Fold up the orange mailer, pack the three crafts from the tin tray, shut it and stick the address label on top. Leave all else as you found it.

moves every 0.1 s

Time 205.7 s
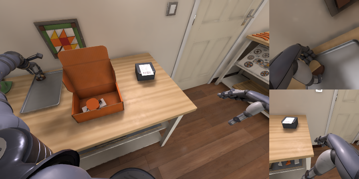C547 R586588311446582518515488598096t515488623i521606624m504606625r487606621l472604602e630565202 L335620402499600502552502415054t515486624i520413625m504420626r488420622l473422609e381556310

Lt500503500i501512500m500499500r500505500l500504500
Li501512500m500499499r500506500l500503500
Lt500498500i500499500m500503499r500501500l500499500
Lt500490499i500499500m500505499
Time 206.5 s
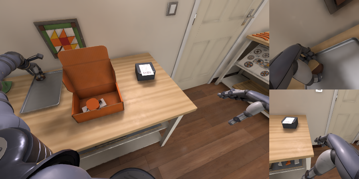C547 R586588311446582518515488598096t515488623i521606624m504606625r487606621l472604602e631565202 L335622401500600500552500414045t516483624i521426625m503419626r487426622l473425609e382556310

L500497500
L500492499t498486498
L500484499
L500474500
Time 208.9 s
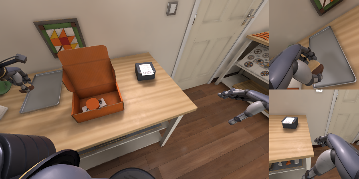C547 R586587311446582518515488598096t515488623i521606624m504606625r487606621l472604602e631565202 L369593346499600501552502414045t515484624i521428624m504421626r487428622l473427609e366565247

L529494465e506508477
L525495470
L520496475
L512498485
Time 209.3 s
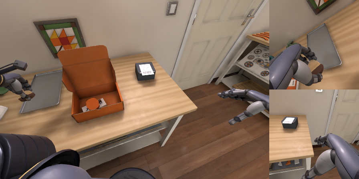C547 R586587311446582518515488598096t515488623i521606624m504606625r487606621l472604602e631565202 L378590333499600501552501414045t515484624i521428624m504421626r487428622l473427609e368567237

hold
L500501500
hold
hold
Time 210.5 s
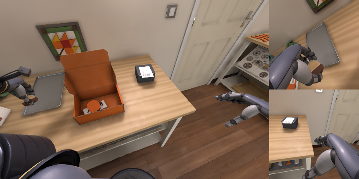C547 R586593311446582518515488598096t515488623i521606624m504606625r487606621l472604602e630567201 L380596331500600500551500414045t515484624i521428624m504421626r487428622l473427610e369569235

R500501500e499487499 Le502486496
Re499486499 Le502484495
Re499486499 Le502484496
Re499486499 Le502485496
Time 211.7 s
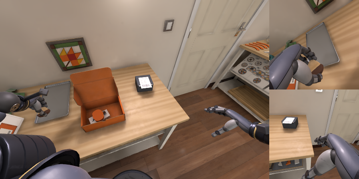C547 R586618311446582518515488598096t515488623i521606624m504606625r487606621l472604602e629574201 L380621331500600500551500414045t515484624i521428624m504421626r487428622l473427610e371573231

Re498489501 Le501487500
Re499492501 L500499500e501490500
Re499494500 Le501493500
hold
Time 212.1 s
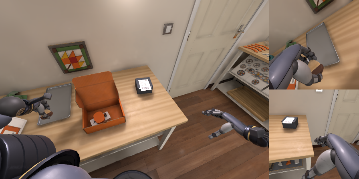C547 R586623311446582518515488598096t515488623i521606624m504606625r487606621l472604602e628576201 L380626331500600500551500414045t515484624i521428624m504421626r487428622l473427609e371574231

R500499500e500497500 Le500497500
hold
hold
hold
hold
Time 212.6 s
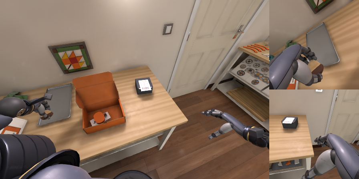C547 R586624311446582518515488598096t515488623i521606624m504606625r487606621l472604602e628576201 L380627331500600500551500414045t515484624i521428624m504421626r487428622l473427609e371574231

B500500502
Li499501500m500511497r501503499 B500500511
B500500524
B500500537
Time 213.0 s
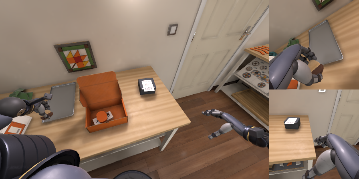C547 R586624311446582518515488598096t515488623i521606624m504606625r487606621l472604602e628576200 L380627331500600500551500414045t515485624i521427625m504421625r488428621l473427609e371574233

R499499501 L499500499 B500500549
B500500559
R499500501 L499500499 B500500566
B500500571
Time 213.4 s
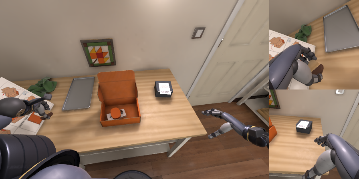C547 R586624311446582518515488598096t515488623i521606624m504606625r487606621l472604602e627576198 L380627331500600500551500414045t515485624i521427625m504421625r488428621l473427609e372574234

B500500574
B500500574
B500500571
B500500567
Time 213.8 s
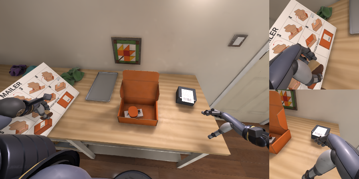C547 R586624311446582518515488598096t515488623i521606624m504606625r487606621l472604602e628576198 L380627331500600500551500414045t515485624i521427625m504421625r488428621l473427610e372574234

B500500560
B500500551
B500500540
R501499499 B500500528
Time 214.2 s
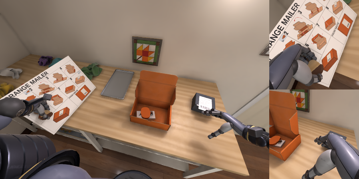C547 R586624311446582518515488598096t515488623i521606624m504606625r487606621l472604602e628576202 L380627331500600500551500414045t515485624i521427625m504421625r488428621l473427610e372574231

L501499501 B500500515
R501500499 L502499501
hold
hold
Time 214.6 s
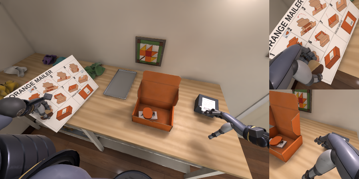C547 R586624311446582518515488598096t515488623i521606624m504606625r487606621l472604602e628576202 L380627331500600500551500414045t515485624i521427625m504421625r488428621l473427610e371574231

hold
Lt497485497i500501500r500502500
hold
hold
L517500504500504500500e494490509
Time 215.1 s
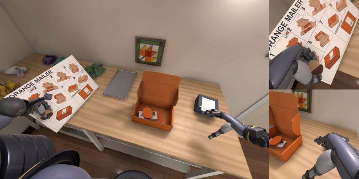C547 R586624311446582518515488598096t515488623i521606624m504606625r487606621l472604602e628576201 L380627331500600500551500414045t514485624i521427625m504421625r487427622l473427610e372574231

L534501508500508500500e490485519
L541502511500509500500e491493525
L543503513500510500500e492499529
L546502514500511500500e492500534
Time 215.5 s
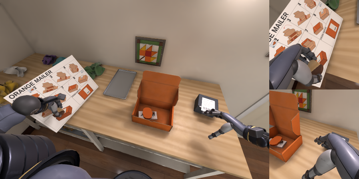C547 R586624311446582518515488598096t515488623i521606624m504606625r487606621l472604602e628576201 L397628335500600500539500408045t514485624i521427625m504421625r487427622l473427610e367570242

L548501515500512500500e492496541
L549502516500512500500e492482554
L551502516500512500500t499485498e493469563
L552502515500512499500e502467569
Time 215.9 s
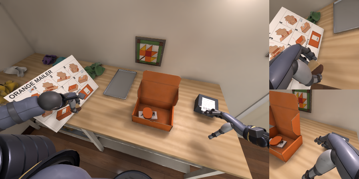C547 R586624311446582518515488598096t515488623i521606624m504606625r487606621l472604602e628576202 L419629342499600500522501402045t514485624i521427625m504421625r487427622l473427610e365563265

L553502515500512499500e509471570
L553502514500513500500e517481568
L554503512500512500500
L553502510500511499500
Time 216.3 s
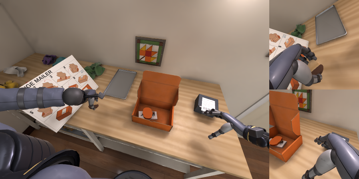C547 R586624311446582518515488598096t515488623i521606624m504606625r487606621l472604602e628576201 L442630348500600500504500400045t514485624i521428625m504421625r487427622l473427610e372554295

L552501507500511499500
L551501504500510500500
L550501502500509500500t500484498
L549500498500507500500
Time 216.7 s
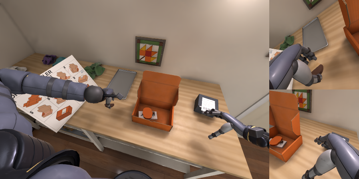C547 R586624311446582518515488598096t515488623i521606624m504606625r487606621l472604602e628576201 L465631350500600500488500401045t514485624i521428625m504421625r487427622l473427610e387552316

L547500494500506500500
L547499490500505500500e542499533
L546499485500504499500e545500529
L546499483500503499500e549502526
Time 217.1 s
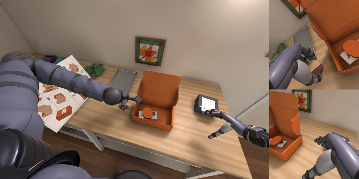C547 R586624311446582518515488598096t515488623i521606624m504606625r487606621l472604602e628576201 L486631345500600500481500402045t515484624i521427625m504421625r487427622l473427610e406552331

L546499482500503500500
L546498482
L546499481500502500500
L544499483500503500500e549504511
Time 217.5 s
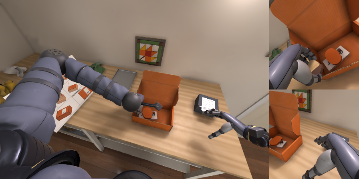C547 R586624311446582518515488598096t515488623i521606624m504606625r487606621l472604602e628576201 L506630337500600500477500403045t515484624i521427625m504421625r487427622l473427610e429555339

L542499485e548503507
L542500490500502500500e544504504
L542502495500503499500e542506500
L542504501500503499500e539505498
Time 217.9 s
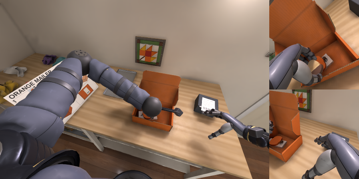C547 R586624311446582518515488598096t515488623i521606624m504606625r487606621l472604602e628576202 L525630332500600500474500404045t515484624i521427625m504421625r487427622l473427610e449557341

L541505506500503500500
L536507510500502500500
L530511512
L521523513
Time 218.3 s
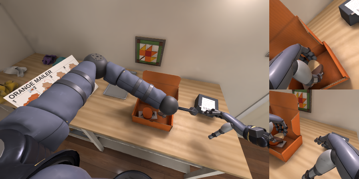C547 R586624311446582518515488598096t515488623i521606624m504606625r487606621l472604602e628576202 L541634336499600500471499404045t515484624i521427625m504421625r487427622l473427610e462560339

L514535513e514521494
L506538508e510521494
L501536503e505520495
L499530500e503519495
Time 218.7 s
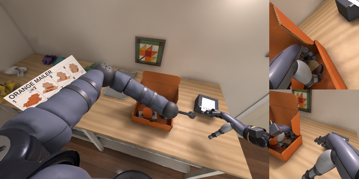C547 R586624311446582518515488598096t515488623i521606624m504606625r487606621l472604602e628576201 L545649339500600500471500404045t515484624i521427625m504421625r487427622l473427610e467569336

L499524500e503513496
L499516500e502509497
L499510500
L500505500
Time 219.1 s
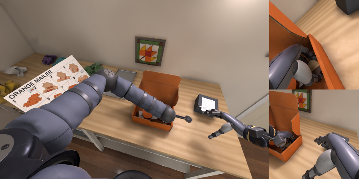C547 R586624311446582518515488598096t515488623i521606624m504606625r487606621l472604602e628576201 L545657339500600500471500404045t515484624i521427625m504421625r487427622l473427610e467574335

L500504500
hold
hold
hold
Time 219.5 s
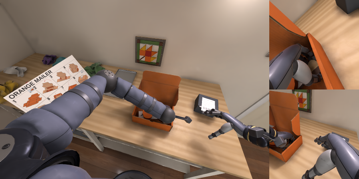C547 R586624311446582518515488598096t515488623i521606624m504606625r487606621l472604602e628576201 L545658339500600500471500404045t515484624i521427625m504421625r487427622l473427610e468575335

hold
hold
L499500500
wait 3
R500504511500499501500 Lt500492499m500505499r500501500
R500508523499497501500 Lt500501500i500501500m500501500r500501500
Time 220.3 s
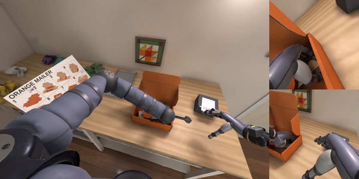C547 R586625313446582518515488598096t515488623i521606624m504606625r487606621l472604602e628578203 L545658339500600500471500404045t515485624i521427625m504421625r487427622l473427610e468575335

R500509528499496502500 L499500500t500502500i500498500m500499500r500498500l500498500
R500510529499496502500 L499499501t500502500i500497500m500497500r500497500l500497500
R500511530499496502500 L500498500t500503500i500495500m500496500r500495500l500495500
R500510530499496502500 L500494500t500504500i500492500m500495500r500491500l500493500
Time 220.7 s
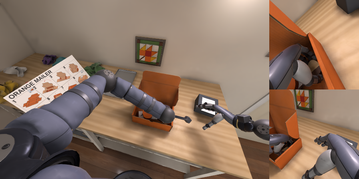C547 R586629325442580513508490599096t515488623i521606624m504606625r487606621l472604602e624588216 L545658339500600500471500404051t515488624i521424625m504418625r487424622l473424610e467574335

R499510528498495502500 L500478500t500503500m500498500r500492500l500491500
R497511526498495502500 L499462500t500501500m500501500e496476507
R495511523499495502500 L497462498i500498501
R494511520499494502500 L496469495
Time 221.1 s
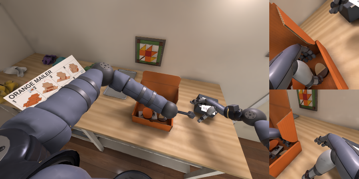C547 R585634336438578506501493600096t515488623i521606624m504606625r487606621l472604602e619595230 L545645339500600500471500404058t515490624i521418625m504416625r487416622l473415610e465566337

R493511518498492503500 L493474493i500499500
R492511518498491503500 L489476493t500495500i500504500m500504500r500504500l500503500
R491511517497491503500 L484474493502501498500t500488500i500512500m500512500r500512500l500511500e484482505
R489511515497490503500 L479472494503501496500t500488500i500512500m500512500r500512500
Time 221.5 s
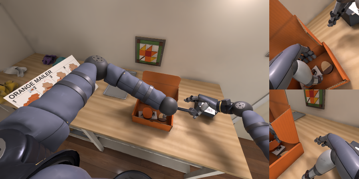C547 R581639344434575494488497599096t515488623i521606624m504606625r487606621l472604602e612598244 L540634336502600501470502405049t515486625i521422626m504422626r487421622l473419610e460560339

R487511513497490503500 L473470494505500493500t500489500i500511500m500511500r500511500l500510499
R486510513497491504500 L471469494507501491500t500497500l500503500
R486509512498492503500 L475467496508501491500t500497500l500504500e468486501
R485510510498492503500 L482464498508501491500t500499500i500502500e474484500
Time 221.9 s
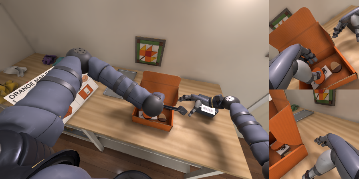C547 R576644349432571482473499596096t515488623i521606624m504606625r487606621l472604602e604598259 L529620334514598511470515406029t515477625i521432626m504432626r487432622l473428609e446554341

R481510506499493502500 L494460501507501491500t500494499i500504499m500502499e482481499
R477509504499495502500 L504456506506501492500t500498500i500500499m501500500e487479499
R477508502499496501500 L511452510506502493500i500499500e492478498
R477508500500496501500 L513452512506502493500m500499500e495478497
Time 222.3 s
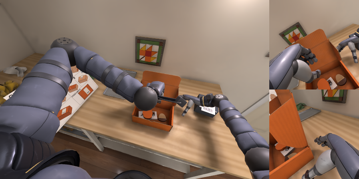C547 R566647351431568474465500594096t515488623i521606624m504606625r487606621l472604602e597598266 L530600337527594520471528408025t515474624i521434625m504433625r487432622l473430609e439545340

R478506500500497501500 L513455515506501493500e496480497
R480505499499498501500 L513462518505501494500e494485498
R485504497 L515473525500501495500e495492498
R491503495 L517482533497502496500e496496498
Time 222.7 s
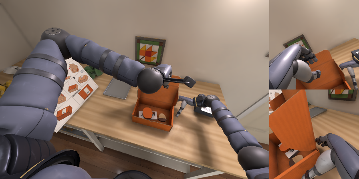C547 R557650351432567471461500592096t515488623i521606624m504606625r487606621l472604602e593600267 L536583346536590525473536411026t515474625i521433625m504432625r487432622l473430609e437538339

R494502495 L517489537496502497500e498498499
R495501496 L515494537497501498500
R495501496 L511505531
R496501496 L507515523
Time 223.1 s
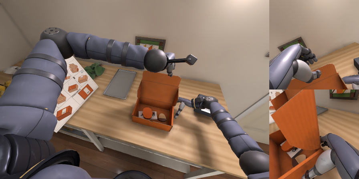C547 R555650349431567471462500592096t515488623i521606624m504606625r487606621l472604602e594602264 L543581361538590520472532410026t515474625i521433625m504432625r487432622l473430609e437539340

R498500497 L503513513500500500500
L501505504
hold
hold
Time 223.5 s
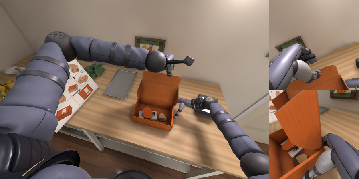C547 R554650348431567471462500592096t515488623i521606624m504606625r487606621l472604602e595603263 L544584364538590520472532410026t515474625i521433625m504432625r487432622l473430609e438541340

hold
hold
L500509499t500494500i500505500m500505500r500506500l499505500
L499518498
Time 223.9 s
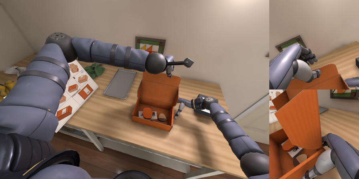C547 R554650348431567471462500592096t515488623i521606624m504606625r487606621l472604602e595603263 L544587364538590520472532410021t515471625i521435626m504435625r487435622l472433609e438542340

L499519498t500494500i500505500m500505500r501506500l500505500e501509501
L499515498t500496499m500501500l500503500e500507501
L499509498t501488496i500507498m500503499e502503500
Lt500497499i500502499m500501500e499502500
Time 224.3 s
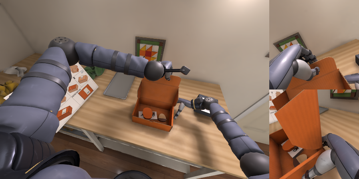C547 R554650348431567471462500592096t515488623i521606624m504606625r487606621l472604602e595602263 L544593363538590520472532410007t516462623i521442624m504439625r488439622l472437609e438545340

R500500500 Lt500493498i500504499m500502499
Lt501489496i500505498m500503499r500504500l500505500
Lt503477490i499512496m501507498
Lt504469482i499518492m501509496
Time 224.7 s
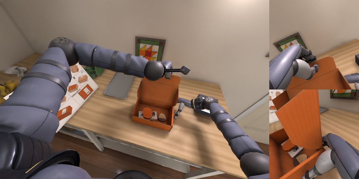C547 R554650348431567471462500592096t515488623i521606624m504606625r487606621l472604602e595603263 L544593363538590520472532410000t516456621i521443624m504443623r488442622l472441609e438546340

Lt504472484r500502499
L500499499501500499500t504472484i499522490m500508497r500503499l500502500
L499500497507500498500l501503499
L498501494513500497500i498523489m500509496r500505498l501504499
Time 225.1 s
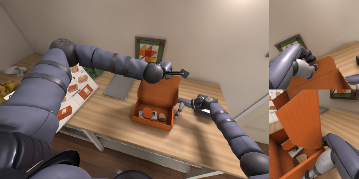C547 R554650348431567471462500592096t515488623i521606624m504606625r487606621l472604602e595603263 L543593362540588526473539412000t516455621i520443625m504444624r488444622l472442609e438547340

L497501491516500495500t504471483i499524489m500510496r500505498e502511500
Re501499501 L497502491517500494500e502512501
L498502491517500495500
L498504492516499496500
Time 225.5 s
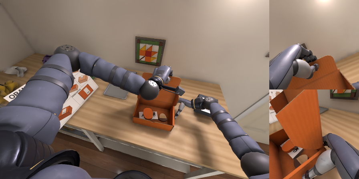C547 R554650348431567471462500592096t515488623i521606624m504606625r487606621l472604602e595602264 L542593359547575547476561425000t517455621i522443625m503445624r487446621l473444609e438552341

L498506492515499496500i497525488
L498507493514500495500
L498509493514500495500e508516499
L499511494515500496500t502471483i497526486m501509495e510516499
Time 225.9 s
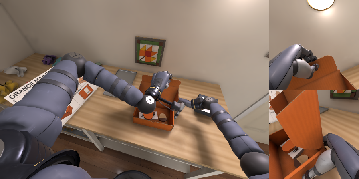C547 R554651348431567471462500592096t515488623i520607624m504606625r487606621l472604602e595603264 L542594356552560562482578440000t517455621i522442626m503445624r487446621l473443609e441559341

Ri501498501 L499515495516500496500e511520498
L499518495517499495500e511523498
L499523497517499495500e514526496
L499527498517500495500t501473484i497527486l499502500e511533493
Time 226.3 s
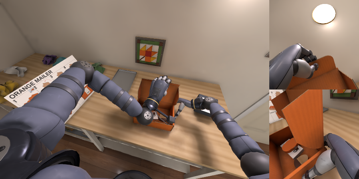C547 R554650348431567471462500592096t515488623i520607624m504606625r487606621l472604602e595603264 L541599355556537575489592463000t517454621i522443625m503444624r487445621l473443609e446567340

L500531500517500495500e507539490
Ri502497501 L500533502516500496500e506541487
L501532504512500497500i498524488m501511494r501505498l500503499e504536487
L501526504506499498500e500529488
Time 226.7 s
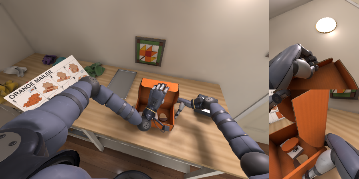C547 R554650348431567471462501592096t515488623i521606624m504606625r487606621l472604602e595602264 L541609355557516580495599484000t515458623i521446624m503443624r487443622l472444609e448583335

R500500499501499500500i501497501 L499512500497499501500t504468481i498521490e491516493
Ri501497501 L497499496489500503500e485501499
L496490492484500504500
L496486491483500505500
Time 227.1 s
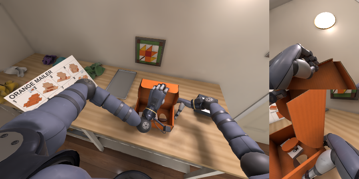C547 R554651348432567471461500592096t515488623i522606624m504606625r487606621l472604602e595603264 L540607352556529577491595471000t515458623i522447624m503444624r487443622l472445609e443585334

L497486493482500506500t505466480i498519490r501505498l501500500
L497487496482500506500
L498490497484500505500e493486505
Ri500499500 L498492498486499504500t503474487i500515493m501508497r500503499e495487505
